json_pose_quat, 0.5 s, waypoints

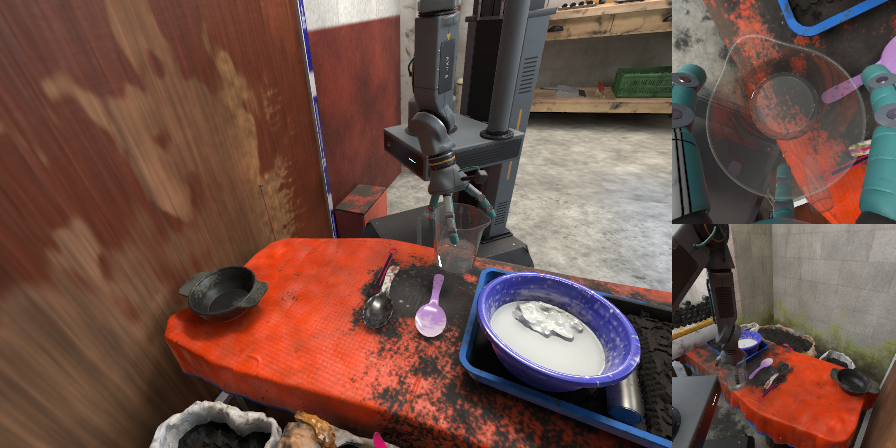R 184 366 570, -13 35 -93, 98 -12 -19, 142, tips 0 -82 147, 71 41 147, -71 41 147. Camera 593 921 1024, -16 -83 -54, -96 26 -12
{"arm": {"position": [0.184, 0.366, 0.570], "rotation": [0.179, -0.746, -0.638, -0.064], "gripper": 0.142, "thumb": [0.000, -0.082, 0.147], "index": [0.071, 0.041, 0.147], "middle": [-0.071, 0.041, 0.147]}}

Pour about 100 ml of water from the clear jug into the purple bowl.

{"arm": {"position": [0.183, 0.366, 0.569], "rotation": [0.184, -0.745, -0.638, -0.063], "gripper": 0.121, "thumb": [0.000, -0.067, 0.147], "index": [0.057, 0.032, 0.147], "middle": [-0.062, 0.036, 0.147]}}
